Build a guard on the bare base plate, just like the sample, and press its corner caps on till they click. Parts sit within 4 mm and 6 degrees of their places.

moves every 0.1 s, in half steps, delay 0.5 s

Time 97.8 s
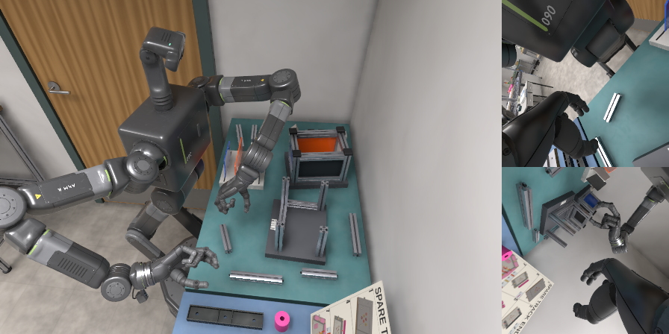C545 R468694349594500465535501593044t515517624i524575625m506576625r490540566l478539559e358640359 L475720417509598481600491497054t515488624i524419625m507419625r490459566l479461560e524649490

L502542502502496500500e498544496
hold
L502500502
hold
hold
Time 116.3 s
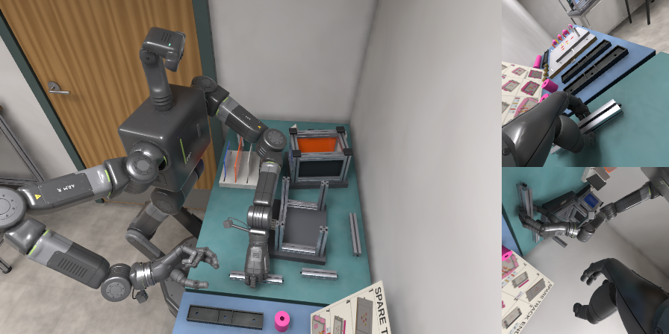C545 R468694349594500465535501593044t515517624i524575625m506576625r490540566l478539559e358640359 L494759379500600500513500599022t515474624i524436625m506436626r490460566l478461560e513700479

Lt502479493i499509497m499510495
Lm499510496r500500497l501500497
Lt501481494i499510497m499511496r500500497l501500497
L502498502
Lr500500497l500500498
Li499509497r500500497l500500498
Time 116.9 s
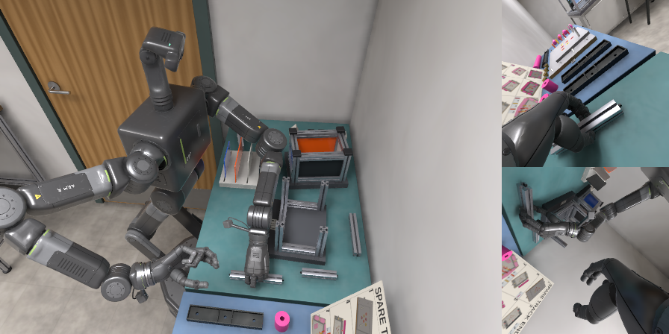C545 R468694349594500465535501594044t515517624i524575625m506576625r490540566l478539559e358641359 L494759379500600500513500599020t515472624i523437625m507437625r490460564l479461558e513700479

hold
hold
L502472502r500499498l500499499
L504442502500498500500
L504408500500492500500
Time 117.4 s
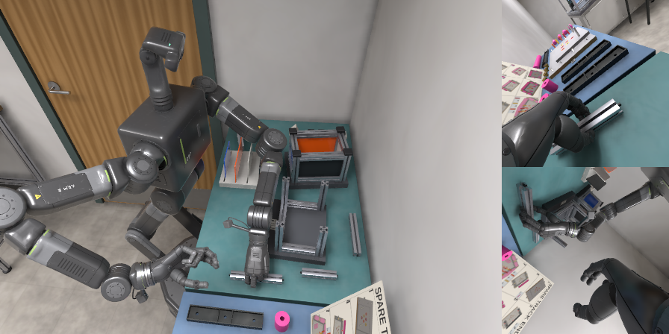C545 R468694349594500465535501594044t515517624i524575625m506576625r490540566l478539559e358641359 L494759379500600500513500599019t515471624i523437625m506437625r490460559l479461554e513700479

L504390502500486500500m500511495r499499499l500499499
L506374505500478500500e521432494
L513368511500470500500e522420496
L524368518500462500500r500498499l500499499e524396500
L540376528502456500500e523386510
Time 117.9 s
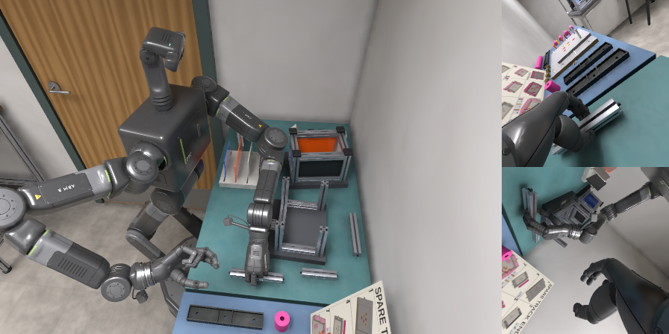C545 R468694349594500465535501594044t515517624i524575625m506576625r490540566l478539559e358641359 L494750379500600500510500599019t515471624i524437625m506437626r491459557l479460552e515696480

L561388539502448500500e522386526
L578410553502442500500e519414538
L595428563500438498500
L603446567500438498500
L608462570502438500500
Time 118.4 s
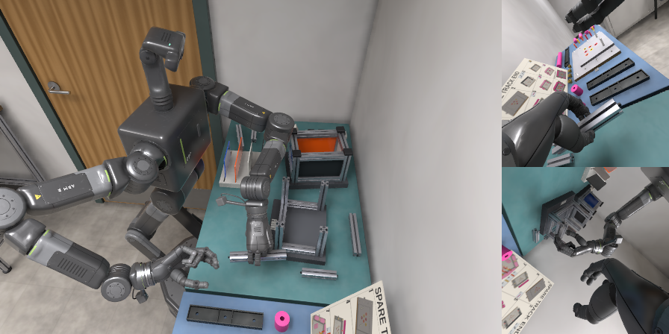C545 R468694349594500465535501594044t515517624i524575625m506576625r490540566l478539559e358640359 L499717382501600500482500598019t515471624i524437625m507437626r490457556l478458551e522673481

L610472572502438500500
L612482574502440500500e510480543
L612492574502440498500
L610506574502442498500e509510533
L602520569500444498500e508522523
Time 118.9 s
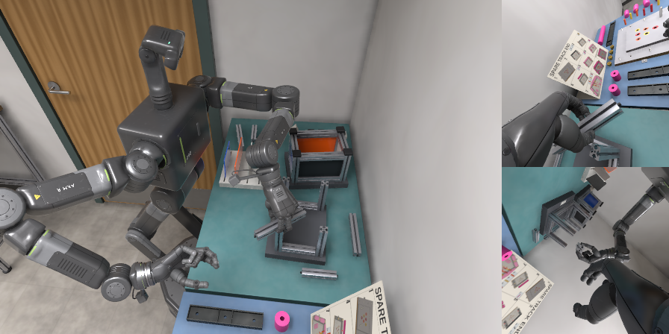C545 R468694349594500465535501594044t515517624i524575625m506576625r490540566l478539559e358640359 L519701396501600500439501579019t515471624i524437625m507437626r490457556l478458550e527659493

L576546551500454500500e505528512
L546562530502468500500
L519560512502482500500
L506548505
L498526502
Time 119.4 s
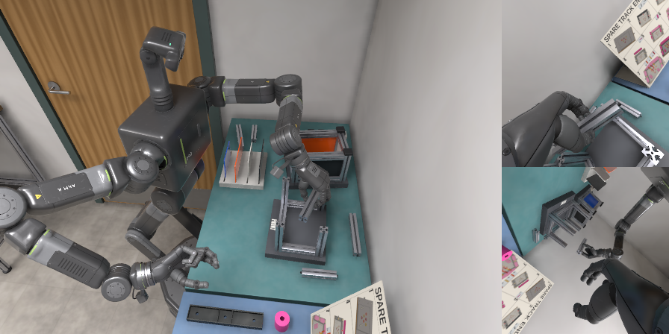C545 R468694349594500465535501593044t515517624i524575625m506576625r490540566l478539559e358640359 L550700415501600501406500533019t515471624i524437625m507437626r490457556l478458550e529659503

hold
hold
L500498502500498500500
hold
L500498500500500500500
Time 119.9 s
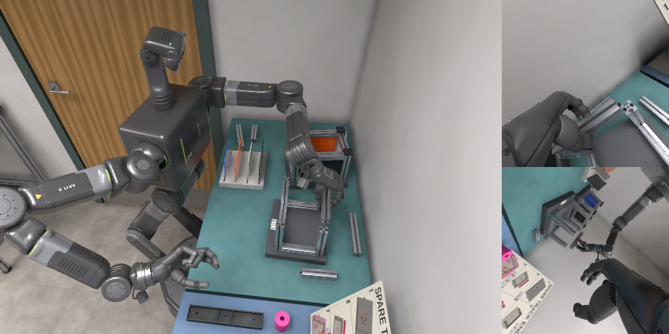C545 R468694348593500465535501593044t515517624i524575625m506576625r490540566l478539559e358640359 L556713419500600502402500517019t515471624i524437625m507437626r490457556l478458550e530665503

L502496502
L502498502
L502502502504500500500
L500510502506502503500
L500512500
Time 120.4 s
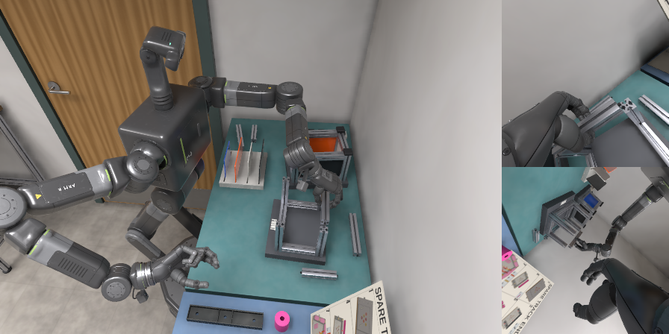C545 R468694349594500465535501593044t515517624i524575625m506576625r490540566l478539559e358640359 L556713419500600502401500517019t515471624i524437625m507437626r490457556l478458550e530665503

L502514502
L502512502
L500512504
L500510502
L500508502m499512495
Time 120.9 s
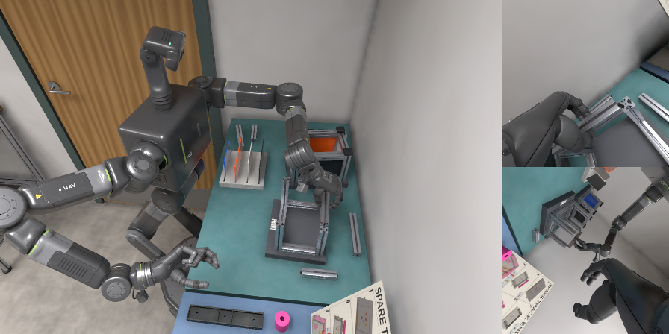C545 R468694349594500465535501593044t515517624i524575625m506576625r490540566l478539559e358640359 L556715419499600505402498518019t515471624i524437625m507437626r490457556l478458550e530666502

L502504502
hold
hold
hold
L500516502500500498500
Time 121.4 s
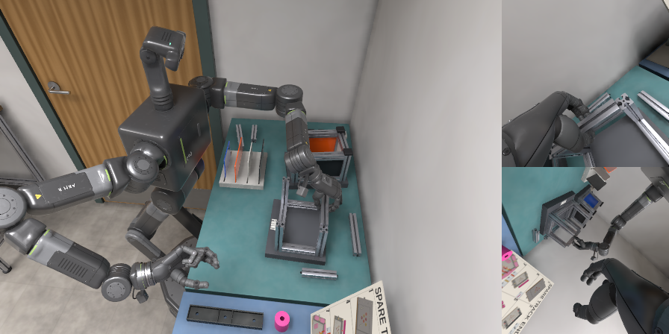C545 R468694349594500465535501594044t515517624i524575625m506576625r490540566l478539559e358640359 L556718419499600505402498518019t515471624i524437625m507438625r490457556l478458550e530668502

L500536502500500496500e499516494
L498558502e498522498
L500564502
L500574502
L500580502
L500578502
